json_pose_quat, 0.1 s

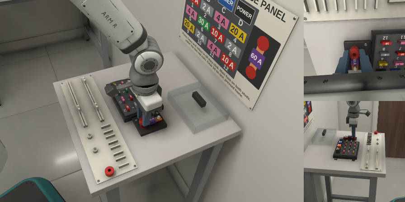R 494 -266 47, 0 -1 -100, 28 96 0, 21. Camera 153 -598 626, 51 46 -73, 70 -71 5
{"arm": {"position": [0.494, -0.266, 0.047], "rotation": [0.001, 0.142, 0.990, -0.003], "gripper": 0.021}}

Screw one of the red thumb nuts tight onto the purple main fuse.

{"arm": {"position": [0.494, -0.266, 0.046], "rotation": [0.001, 0.081, 0.997, -0.003], "gripper": 0.031}}
